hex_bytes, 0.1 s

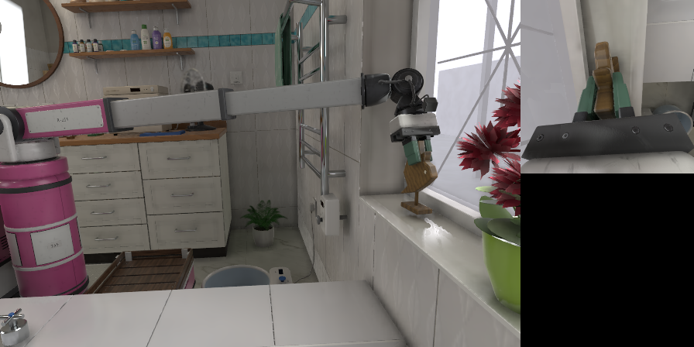R 370 138 751, 5 92 -40, -99 -1 -13, 18. Camera 943, -1 20 98, 100 4 0

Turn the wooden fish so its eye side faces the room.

7F87F68237E27FF847FED
